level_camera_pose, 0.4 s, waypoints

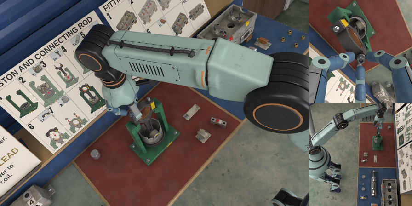R -171 591 367, 1 100 1, -37 1 -93, 24, tips 0 -20 146, 17 10 146, -17 9 146. Base. Camera 863, -14 83 54, 99 17 0
R457648342501600501463501407024t500500500i500500500m500500500 B500500500

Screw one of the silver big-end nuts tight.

R457648342501600501529500404023m500500499
